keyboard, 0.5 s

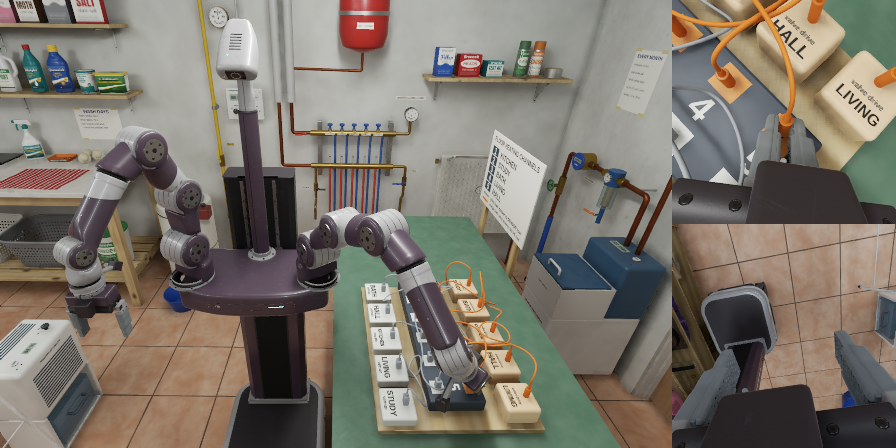R -555 672 674, 0 100 0, -100 0 -1, 94. L 332 745 597, 45 80 38, 61 3 -79, 12. Base. Camera 823, 1 48 88, 100 -1 0

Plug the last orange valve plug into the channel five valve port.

L> a5 s3 i8 q3 l11 x12
